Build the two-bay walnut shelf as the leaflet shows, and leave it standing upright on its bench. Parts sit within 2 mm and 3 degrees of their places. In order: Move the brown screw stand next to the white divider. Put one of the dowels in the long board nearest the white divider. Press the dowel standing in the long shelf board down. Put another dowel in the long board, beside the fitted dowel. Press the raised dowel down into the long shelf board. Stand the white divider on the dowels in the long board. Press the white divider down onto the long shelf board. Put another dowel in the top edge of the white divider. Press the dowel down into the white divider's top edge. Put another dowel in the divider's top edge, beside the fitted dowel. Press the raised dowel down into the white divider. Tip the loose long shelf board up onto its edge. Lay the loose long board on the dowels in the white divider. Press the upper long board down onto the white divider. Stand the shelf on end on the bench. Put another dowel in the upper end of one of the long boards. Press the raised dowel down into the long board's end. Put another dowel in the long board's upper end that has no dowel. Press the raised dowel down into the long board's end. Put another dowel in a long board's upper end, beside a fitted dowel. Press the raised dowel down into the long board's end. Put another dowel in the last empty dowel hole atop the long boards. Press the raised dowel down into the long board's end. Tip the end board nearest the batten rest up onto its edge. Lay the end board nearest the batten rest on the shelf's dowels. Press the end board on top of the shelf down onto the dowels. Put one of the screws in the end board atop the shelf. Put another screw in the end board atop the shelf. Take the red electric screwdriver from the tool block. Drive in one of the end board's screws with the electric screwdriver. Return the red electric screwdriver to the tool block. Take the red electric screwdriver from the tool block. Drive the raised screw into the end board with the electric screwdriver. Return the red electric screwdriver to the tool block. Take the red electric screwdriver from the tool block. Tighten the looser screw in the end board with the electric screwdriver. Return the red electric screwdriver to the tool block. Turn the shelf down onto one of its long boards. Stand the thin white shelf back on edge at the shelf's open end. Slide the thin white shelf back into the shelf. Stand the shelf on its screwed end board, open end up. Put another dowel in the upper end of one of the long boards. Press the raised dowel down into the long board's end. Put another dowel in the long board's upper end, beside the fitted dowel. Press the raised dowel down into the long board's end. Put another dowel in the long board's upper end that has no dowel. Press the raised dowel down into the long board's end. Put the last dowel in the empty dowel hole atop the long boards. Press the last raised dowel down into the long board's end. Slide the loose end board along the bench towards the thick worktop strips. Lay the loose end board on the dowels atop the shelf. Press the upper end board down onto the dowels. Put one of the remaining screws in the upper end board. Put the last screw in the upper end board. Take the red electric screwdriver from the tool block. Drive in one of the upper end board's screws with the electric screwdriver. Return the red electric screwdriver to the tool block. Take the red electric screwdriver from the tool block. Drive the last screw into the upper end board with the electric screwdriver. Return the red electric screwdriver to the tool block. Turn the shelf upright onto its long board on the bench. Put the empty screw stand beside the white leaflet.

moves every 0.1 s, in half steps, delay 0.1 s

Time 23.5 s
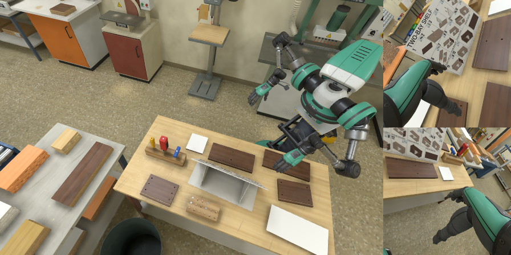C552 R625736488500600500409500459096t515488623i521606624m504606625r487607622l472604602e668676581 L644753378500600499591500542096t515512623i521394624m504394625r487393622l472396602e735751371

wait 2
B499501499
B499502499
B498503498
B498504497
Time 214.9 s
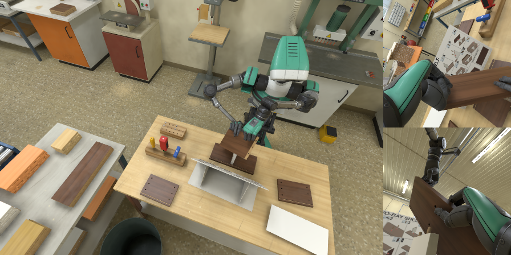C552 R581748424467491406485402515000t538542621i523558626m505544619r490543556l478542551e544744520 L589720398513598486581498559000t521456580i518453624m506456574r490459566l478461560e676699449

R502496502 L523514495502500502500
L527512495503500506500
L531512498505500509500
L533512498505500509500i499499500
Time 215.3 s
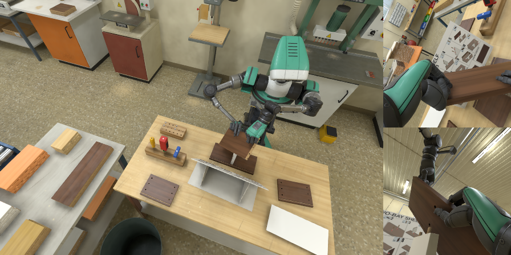C552 R581748424467491406486402514000t538540621i523558626m505545620r489544557l478542551e544744520 L593723397509599487581500559000t521456580i518452625m506456574r490459566l478461560e685700442

Ri493469482m500497498 L533514498503500508500
L532516500503500508500
Rt482547468i493471484 L534516501505498507500i499500500
Rm500494496 L534518502505498507500
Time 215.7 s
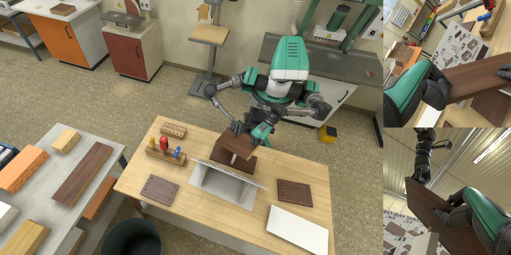C552 R581748424469492405487402513002t534535623i524556625m505548621r489545557l478542551e544743520 L599725397503599489581504559000t521456580i517451625m506456574r490459566l478461560e696702437

L532520502505500507500i500501500
Rt485552466i494474486m501491495 L532522504505500507500i500503499
Ri494475486m502489493 L530522504505500507500i501504499
L527522506503500506500i501505498
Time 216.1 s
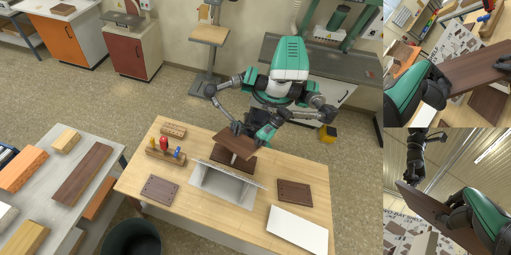C552 R581748424468492406487402513007t527529625i523553625m505549622r489545558l478542551e544743521 L605729398497600492581507559000t521456580i517450625m507456574r490459566l478461560e706705433

Rt490556464i495478487m500491494r501499499 L527524508503500506500
R498492502i495479488m499492495 L525526507505500509500i500504498
L524528505505500509500i500503499
R500494502494502497500 L522528505505500509500
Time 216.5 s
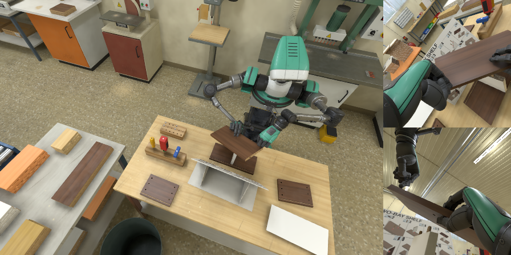C552 R581747424467491406486402514008t520528625i523553624m504549621r489545558l478542551e544743520 L609734399491599494580511559000t521456580i518455623m506456574r490459566l478461560e715709431

Rt497558464m501489494 L517526506505500509500
L516528504505500509500i500498501
L512528502505500509500i499497501
Rt498559464i495481489m500491495 L510528501505498509500
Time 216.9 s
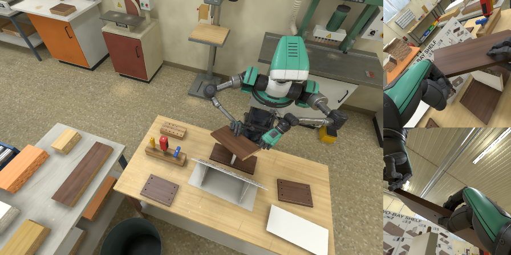C552 R581748424467491406486402514009t517526625i523550623m506550622r489545558l478542551e544744520 L612740400484599497579515559000t521456580i517453624m506456575r490459566l478461560e722713430

L506518503
Ri496483491m498493496 L502508500502500502500m499501499
Ri496485492m497494497
hold
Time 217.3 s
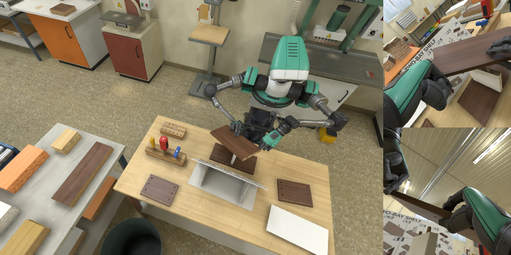C552 R581748424467492406487402513010t515525625i522550623m506550622r489545558l478542551e544744520 L612742400481598498579517559000t521456580i517454624m506456575r490459566l478461560e723715430

R500494500i496482490m499491495 L506502503
R502492500i497480488e501494492 L520496513m501500500
R502494500500500500500i496477487m501489493 L535484525
R502490500504500503500i495479488m503488492 L544468530
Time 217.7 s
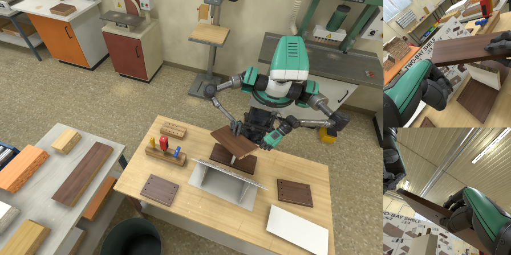C552 R581747424467491406486402514009t514527625i523552624m502550622r490545558l478542551e544743520 L616741402481598498579516559000t521456580i517454624m506457574r490459566l478461560e728714431

R502490502510500503500 L549454529
R500486502513500506500m502489493 L547438524
R500486502517500506500i495480489m501490494 L543430522
R502486502517500506500 L536434517
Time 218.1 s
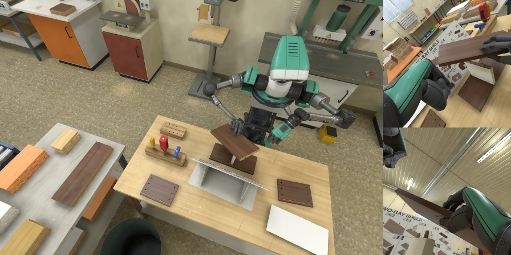C552 R581745424467500406489401504009t514527625i523552624m503550622r490545558l478542551e542740524 L626729407481598498579517560000t521456580i517454624m506457574r490459566l478461560e736711433

R502486502517500508500 L528446514
R500486502515500508500i495478488m503488493 L517468508
R500486502515500506500
R500488500515500506500
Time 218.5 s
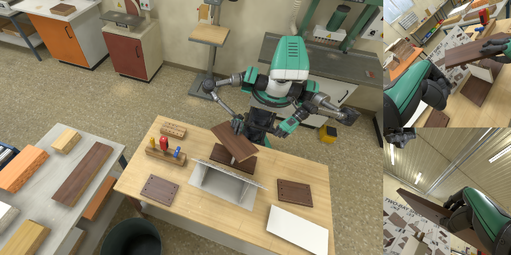C552 R581743424466511406493401491010t515527625i523552624m504550622r490545558l478542551e541737529 L630722409481598499579516559000t521456580i517454624m506457574r490459566l478461560e738709435

R502488500513500506500i495480489m501490494
R502492502m500491495
hold
R500498502500500502500
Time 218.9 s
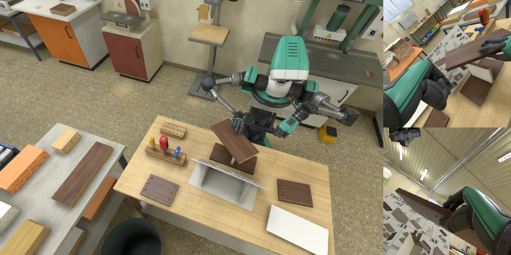C552 R581742424466516407495401485010t514527625i523552624m504550622r490545558l478542551e540735531 L630722409481598499579516559000t521456580i517454624m506457574r490459566l478461560e738709435

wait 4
R502496502
hold
hold
hold
B500496500
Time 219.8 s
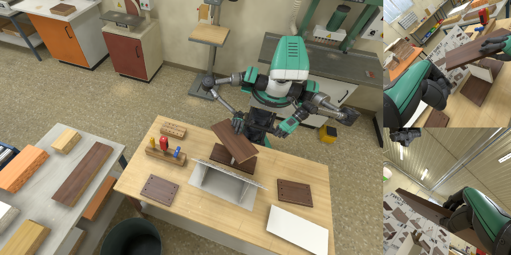C552 R581742424466516407496401484010t514527625i523552624m504550622r490545558l478542551e540735532 L630722409481598499579516559000t521456580i517454624m506457574r490459566l478461560e738709434

B500486501
B500471501
B501459501
B501453501
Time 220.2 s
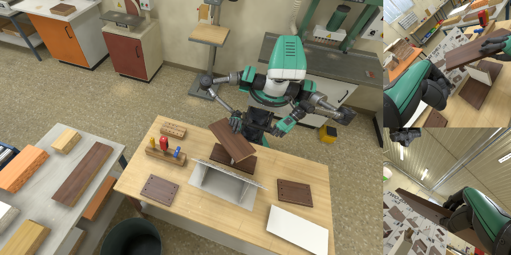C552 R572742427466516407496401484010t514527625i523552624m504550622r490545558l478542551e530735535 L621722412480598499579516560000t521456580i517454624m506457574r490459566l478461560e728709438

B501453501
B501459500
B501471500
B500487500
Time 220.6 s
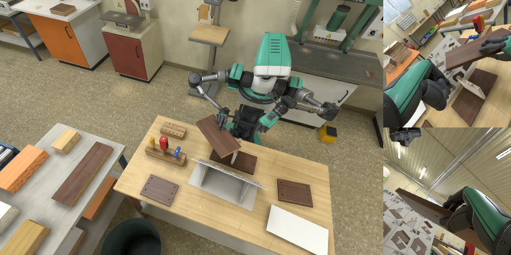C552 R554743433466516407495401485010t514527625i523552624m504550622r490545558l478542551e514735540 L603722419481598498579516560000t521456580i517454624m506457574r490459566l478461560e712709444

Rt503559463
hold
hold
hold
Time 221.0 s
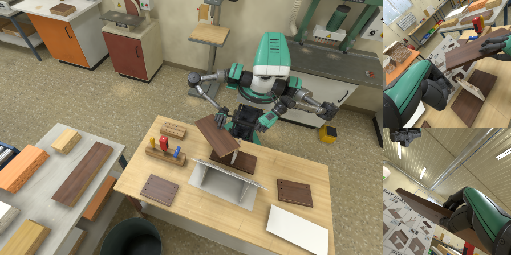C552 R555742433466516407496401484010t515527625i523552624m504550622r490545558l478542551e514735540 L604722418481598499578516560000t521456580i517454624m506457574r490459566l478461560e711709444

hold
hold
hold
R512498498500494502500 L513500494
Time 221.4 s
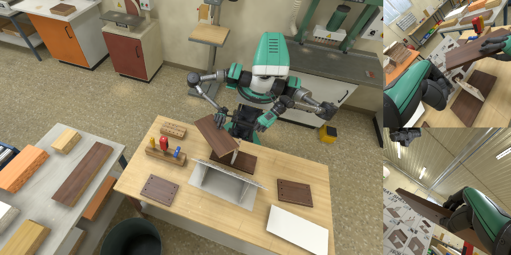C552 R554742433466516407496401484010t515527625i523552624m504550622r490545558l478542551e514735541 L603722418481598499579516560000t521456580i517454624m506457574r490459566l478461560e711709444

R521498495499486504500 L518500488
R527500492497480504500 L522500485
R532500490497478504500 L522500485
R534500488499476506500 L522502485
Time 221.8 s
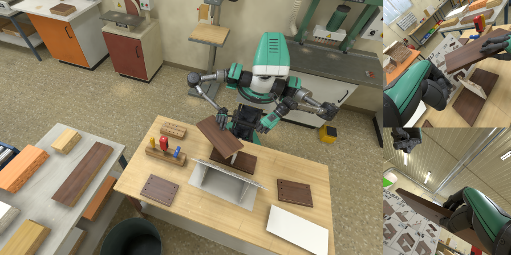C552 R560743431478515404500401484010t515527625i523552624m504550622r490545558l478542551e514736540 L607723415481598499579516560000t521456580i517454624m506457574r490459566l478461560e714710445

R534498488499476506500 L522502485
R532500490497476506500 L522500485
R534500490497476504500 L522500485
R534500488499476504500 L522500483
